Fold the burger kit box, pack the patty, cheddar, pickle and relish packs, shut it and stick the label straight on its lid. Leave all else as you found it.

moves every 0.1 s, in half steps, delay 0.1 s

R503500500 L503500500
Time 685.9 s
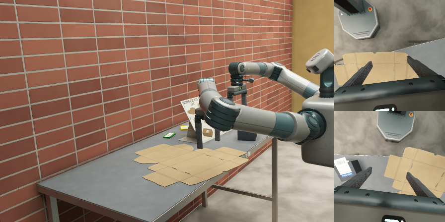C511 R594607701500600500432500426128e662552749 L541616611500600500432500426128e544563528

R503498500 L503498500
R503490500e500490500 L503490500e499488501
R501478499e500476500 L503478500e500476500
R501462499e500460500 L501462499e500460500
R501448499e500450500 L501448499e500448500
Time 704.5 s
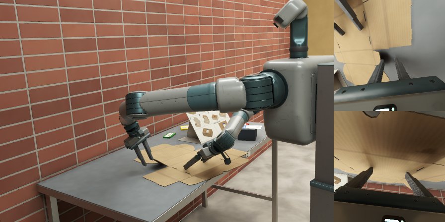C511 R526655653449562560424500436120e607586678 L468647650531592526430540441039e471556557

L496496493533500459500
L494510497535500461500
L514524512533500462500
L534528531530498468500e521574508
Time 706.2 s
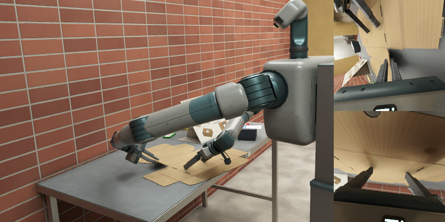C511 R526655653449561560424500436120e607587678 L478649658560562551453579460012e474579553

L505508506
L515516516500502500500
L524526527
L530530533500504500500
L528526531504504499500
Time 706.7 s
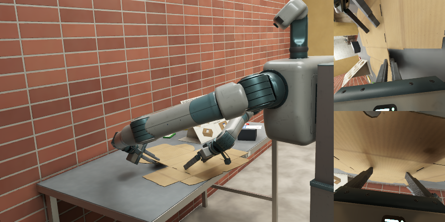C511 R526655653449562560424500436120e607587678 L480651660560561551453579461012e475580555

L519512524514506501500
L512502513517506501500
hold
L501500501
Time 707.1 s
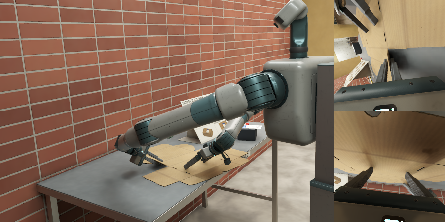C511 R526655653449562560424500436120e607587678 L483653664562559552452581466012e478584558

L501500501503502500500
hold
hold
hold
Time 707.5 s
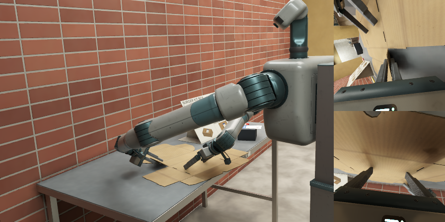C511 R526655653449561560424500436120e607587678 L483653664562558553451581469012e478584558

L503494500516508499504
L506488497530514500500
L506484495538522503500
L506484492541528506500
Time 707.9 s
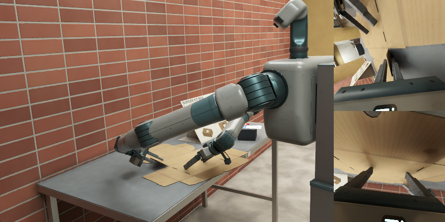C511 R526655653449561560424500436120e607587678 L483652664564555554450583475017e479586558

L508482490542532511500
L508482490539534513500
L510484491539534516500
L512484489537536517500
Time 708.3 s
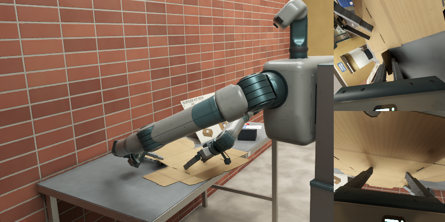C511 R526655653449561560424500436120e607587678 L484650662570546554443582504018e481589560

L513484491536538519500
L515484489534540520500
L516484491534540520500
L518486490533540521500
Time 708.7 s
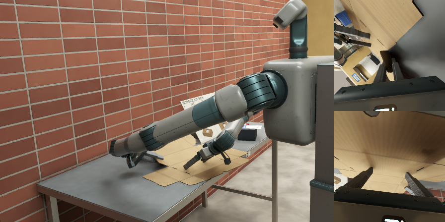C511 R526655653449561560424500436120e607587678 L484648660574545549438574526019e483589564

L518486490533538521500
L519488488533536524500
L520488490534536526500
L520488487533536527500
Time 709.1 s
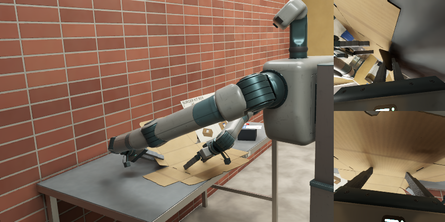C511 R526655653449561560424500436120e607587678 L485647658577547543436560549019e484587568

L519490488533536527500
L520492487533534527500
L520492487534532529500
L522494486535532530500e477492456
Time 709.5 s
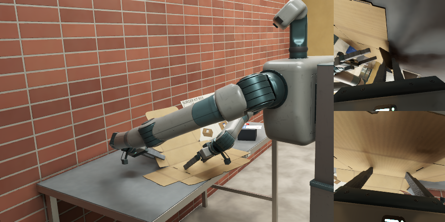C511 R526655653449561560423500436120e607587678 L486646657576553538438540568019e482586564

L521496484535530530500e476492452
L521496484535530530500
L522498486535528530500
L523500484537524532500
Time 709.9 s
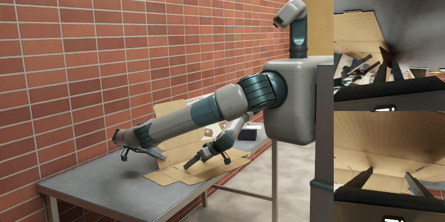C511 R526655653449561560424500436120e607587678 L488645654572559538444516581018e478585556

L523502484536520534500
L525504483538516536500
L525506483538512536500e480504415
L526508482538510536500
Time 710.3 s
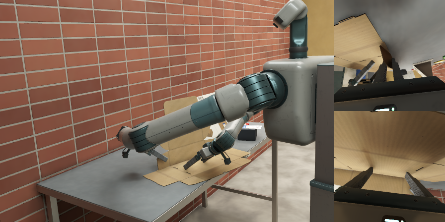C511 R526655653449561560424500436120e607587678 L490645652564564543452490587018e474585545

L525510483538508536500
L525512480536508534500
L524514481538506536500
L524520481538506533500
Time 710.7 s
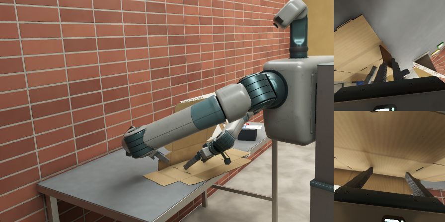C511 R526655653449561560424500436120e607586678 L492646650552566554459464584018e472585532

L524524481539504535500
L524528481538504533500e506520430
L524532479536502534500
L524532479535502533500
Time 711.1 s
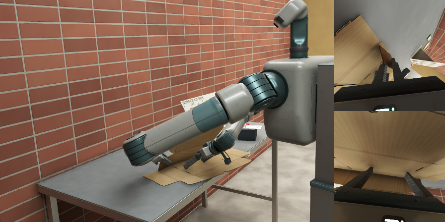C511 R526654653448561560424499436120e607587678 L493647648540561568468440573018e472588520

L521530481524502524500
hold
hold
L507510496500502503500
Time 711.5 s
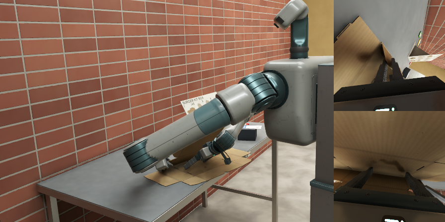C511 R526655653449562560424500436120e607587678 L496649646532554578478425562017e473591512

hold
hold
hold
L506510497496502498500
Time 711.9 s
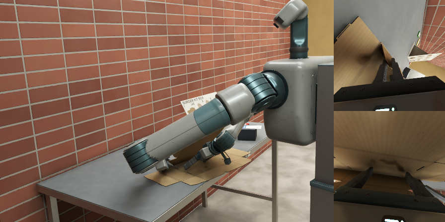C511 R526655653449561560424500436120e607587678 L496649646531554578479424561017e473591511

L503506503488498487500
L498500507480496475500
L495496512473492465500
L492492515472492460500
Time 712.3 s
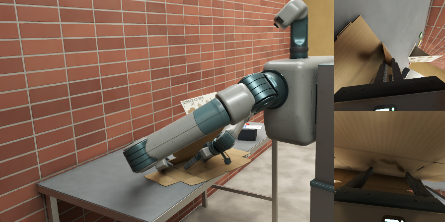C511 R526655653449561560424500436120e607587678 L496649646534556575473429565017e473591513

L491488517471490459500
L491488517471490459500
L491486517471490459500
L489486518469490460500e494484554
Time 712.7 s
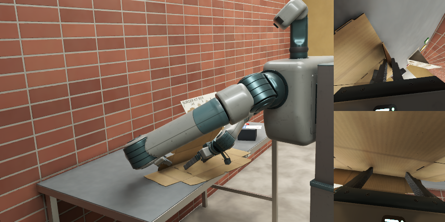C511 R526655653449561560424500436120e607587678 L494647648543558569456447573016e473590519

L488488516466490463500
L487492515464490466500
L485494513462492467500
L485496513462492467500
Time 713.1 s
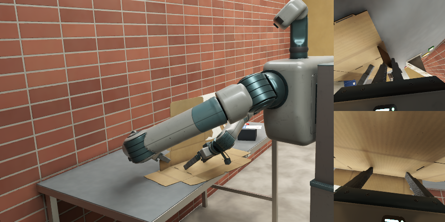C511 R526655653449561560423500436120e607587678 L492645651552560561443471577016e472588527

L482496513464492466500
L485496513462492464500
L484498512464490463500
L482498510465490464500e515490576
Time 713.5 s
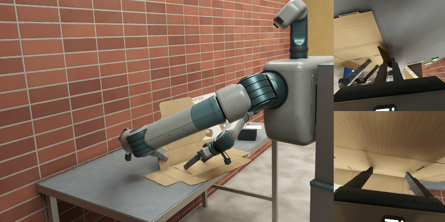C511 R526655653449561560424500436120e607587678 L489645653561561551437498578016e473586538

L481500512466488463500e519492577
L478500509469488463500
L472498501472484460500
L464494492476480462500
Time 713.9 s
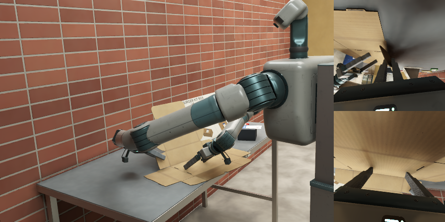C511 R526655653449561560424500436120e607587678 L486644654570556545435524572016e475585550

L450486478483478467500
L441480467490480471500
L434472457500484479500
L434468454505488485500
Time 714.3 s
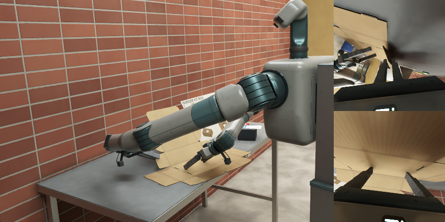C511 R526655653449561560424500436120e607587678 L479642651574547548434542562016e477586554

L452476465
L471486480
hold
hold
